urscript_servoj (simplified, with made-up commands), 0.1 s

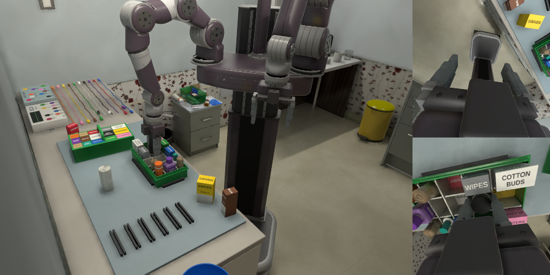R joints 33 51 35 108 0 -18 6, 283 -336 77, 6 -4 -100, -64 -77 -1, 40. L joints -18 4 35 115 0 26 18, 335 100 299, 0 0 -100, 0 -100 0, 94. Torso joints 871. Base. Camera 1185 134 718, -83 -24 -50, -28 96 2
right: servoj([0.5828, 0.8855, 0.6162, 1.8896, 0.0068, -0.3206, 0.1023])
right: rq_move(145)
left: servoj([-0.3110, 0.0770, 0.6185, 2.0013, -0.0017, 0.4456, 0.3124])
left: rq_move(0)
set_torso([0.871])
set_base([0.000, 0.000, 0.0000])

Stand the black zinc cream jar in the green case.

right: servoj([0.5834, 0.8981, 0.5991, 1.8997, 0.0069, -0.3250, 0.1017])
right: rq_move(105)
left: servoj([-0.3108, 0.0781, 0.6176, 1.9995, -0.0017, 0.4476, 0.3122])
